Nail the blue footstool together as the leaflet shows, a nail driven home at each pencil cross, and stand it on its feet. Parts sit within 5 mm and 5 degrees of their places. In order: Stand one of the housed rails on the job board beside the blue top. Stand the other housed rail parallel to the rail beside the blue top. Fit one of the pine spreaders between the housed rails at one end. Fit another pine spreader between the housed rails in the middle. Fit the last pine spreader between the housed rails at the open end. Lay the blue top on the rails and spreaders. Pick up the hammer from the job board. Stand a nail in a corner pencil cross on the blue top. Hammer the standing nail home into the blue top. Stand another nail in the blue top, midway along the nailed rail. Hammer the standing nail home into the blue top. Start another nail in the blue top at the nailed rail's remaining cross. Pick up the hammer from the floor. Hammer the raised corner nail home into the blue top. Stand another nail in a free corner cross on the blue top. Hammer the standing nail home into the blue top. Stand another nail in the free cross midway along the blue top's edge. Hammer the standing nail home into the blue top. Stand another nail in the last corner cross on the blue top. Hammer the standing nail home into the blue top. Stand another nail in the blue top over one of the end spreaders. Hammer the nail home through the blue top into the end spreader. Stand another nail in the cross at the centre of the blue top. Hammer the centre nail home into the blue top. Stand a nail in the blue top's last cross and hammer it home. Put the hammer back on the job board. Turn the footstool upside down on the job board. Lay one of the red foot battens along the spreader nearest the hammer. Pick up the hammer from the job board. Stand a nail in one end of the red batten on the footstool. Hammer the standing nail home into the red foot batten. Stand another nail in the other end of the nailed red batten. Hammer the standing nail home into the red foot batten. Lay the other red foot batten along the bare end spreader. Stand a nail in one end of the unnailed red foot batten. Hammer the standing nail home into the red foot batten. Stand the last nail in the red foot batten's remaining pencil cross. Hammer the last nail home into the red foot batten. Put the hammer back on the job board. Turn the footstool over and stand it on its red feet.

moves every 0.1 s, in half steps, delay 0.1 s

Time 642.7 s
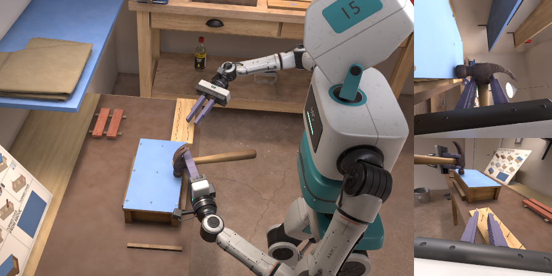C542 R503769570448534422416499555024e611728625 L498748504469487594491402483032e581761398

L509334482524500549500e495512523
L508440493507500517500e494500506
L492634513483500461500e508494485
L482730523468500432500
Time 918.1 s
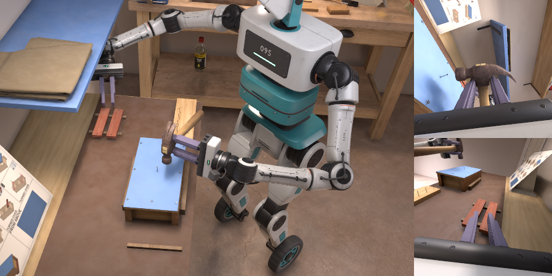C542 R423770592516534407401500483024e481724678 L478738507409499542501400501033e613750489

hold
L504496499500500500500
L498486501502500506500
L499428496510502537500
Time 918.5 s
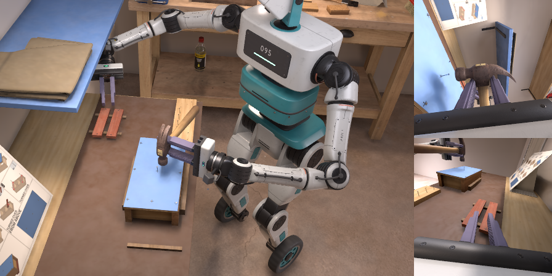C542 R423769592516534407401500483024e481724678 L478737507409498542502400500033e612750490

L503380489515504567500
L504410486512502551500
L498490492508498512500
L479640500520498458500e524504497
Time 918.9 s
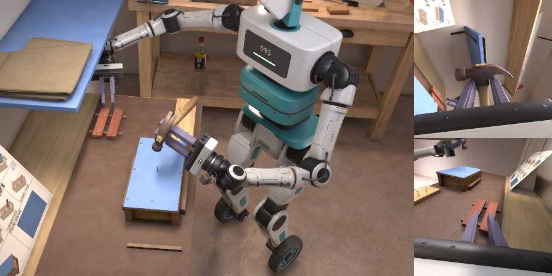C542 R423770592516534407401500483024e481724678 L478722505415468541531405491033e604760502

L470730503530500430500e529498487
L496550499507500487500e506502500
L519370500479500540500e487500504
L500470500499500509500e498500501
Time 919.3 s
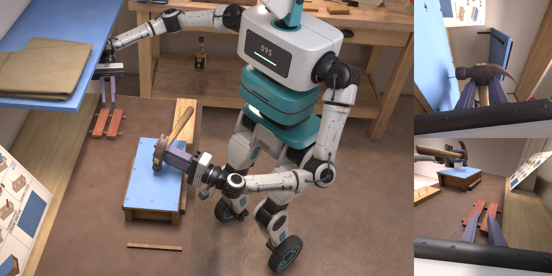C542 R423770592516534407401500483024e481724678 L476732504412474540522403487032e606760502

L482650504520500452500
L500544500505500490500
L518370498479500540500e485502505
L499470498496500508500e499498496
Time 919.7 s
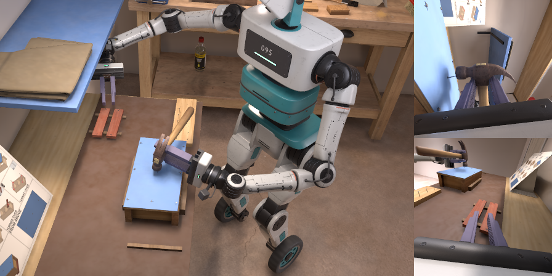C542 R423770591516534407401500483024e481724678 L476732504412474540522403487032e606760502

L483650505520500452500e515492487
L500544500506500492500e506506506
L518370498481498540500e487502504
L499470498495500506500e499498496
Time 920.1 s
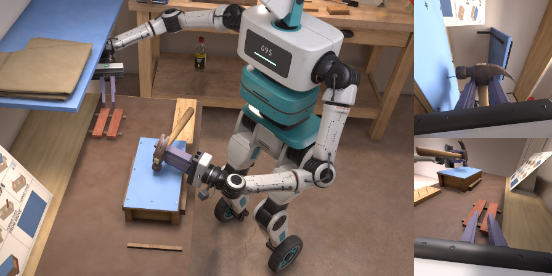C542 R423770591516534407401500483024e481724678 L476732504412474540522403486032e606760502

L483650505518502450500e512492486
L499546498505500490500e506504505
L520368496480498544500e487504511
L500470500499500509500e498500501
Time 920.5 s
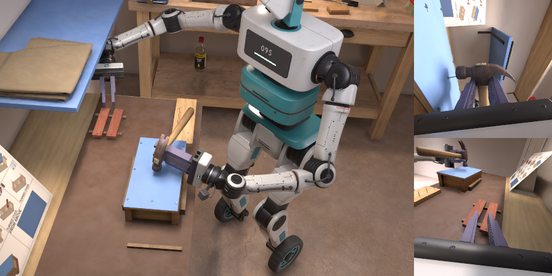C542 R423770591516534407401500483024e481724678 L476732504412474540522403487032e606760502

L481652506520500450500e515492487
L499546498505498490500e506506506
L520368496480498544500e487504511
L499470498497500509500e496502501
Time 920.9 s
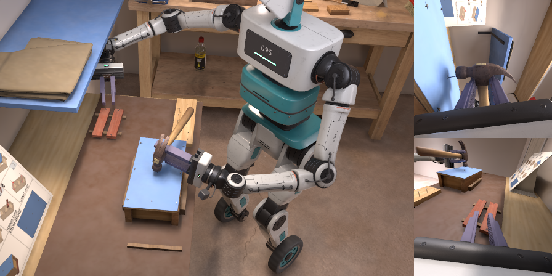C542 R423770591516534407401500483024e481724678 L476732504412474540522403487032e606760502

L480652504518502450500e512492486
L499544498506500492500e506506506
L520368498480498544500e487504512
L502470499499500509500e499502503
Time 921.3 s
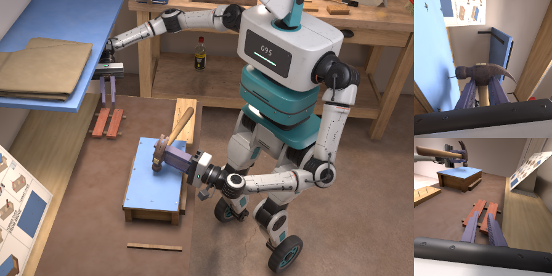C542 R423770591516534407401500483024e481724678 L476732504412474540522403487032e606760502

L482652504520500450500e515492487
L499546498505500490500e506506505
L520366496479498547500e483508514
L502468499497500511500e497504505
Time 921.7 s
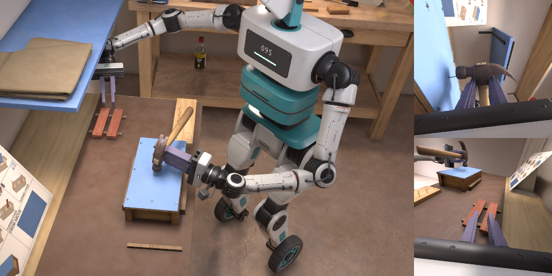C542 R423770591516534407401500483024e481724678 L476733504412475540522403487031e606760502

L483652505520500452500e513494489
L499546498505500490500e506506506
L520366496480498542500e486504509
L501470497497500509500
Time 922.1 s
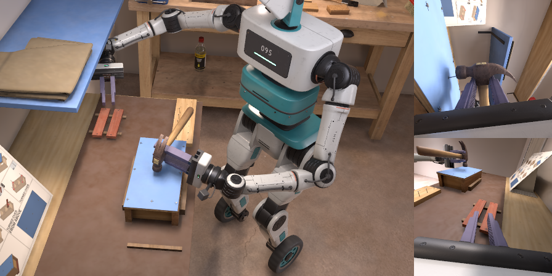C542 R423770591516534407401500483024e481724678 L476732504412475540522403486031e606760502

L483652505518500452500e515492487
L498546501505500490500e507502502
L522352497476498543500e487498500
L519384507469502516500e513468454
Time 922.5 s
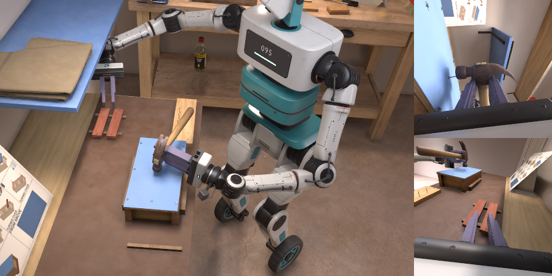C542 R423770591516534407401500483024e481724678 L476731504412474540522403488031e606760502

L510528518473500456500e548424405
L506576506488496456500e540442435
L503532497e516476476
Le503494495
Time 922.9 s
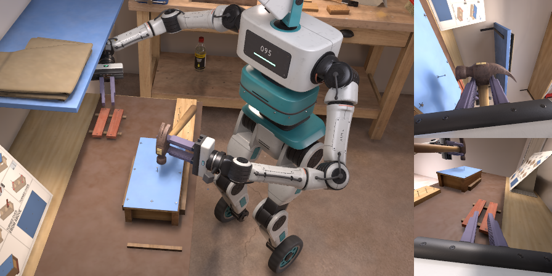C542 R423769592516534407401500483024e481724678 L478737507409499541500400499031e613749489

L502498499
L502488499501500504500
L499440498508502531500
L500398494516504558500
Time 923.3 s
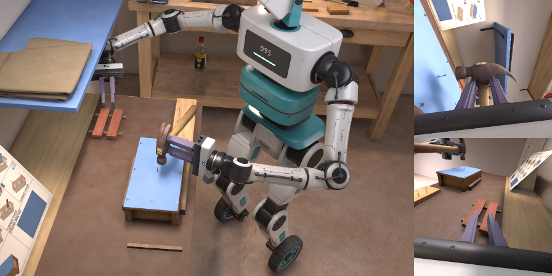C542 R423769592516534407401500483024e481724678 L478732506410490542510401497031e611753492

L503424491514502544500
L498496494509498510500
L480642502520498458500
L470730505530500430500e522494485
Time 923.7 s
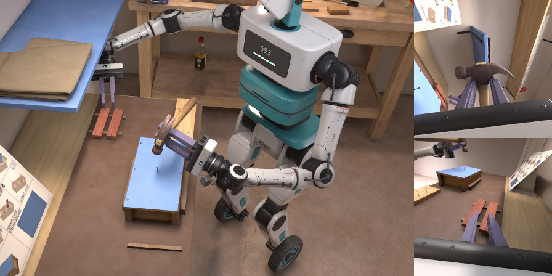C542 R424769592516534407401500483024e481724678 L476735505410480540515402485030e607759500

L496550501506500486500e507498496
L522356497476498543500e489500504
L523328495479500553500e480502509
L511440503493502517500
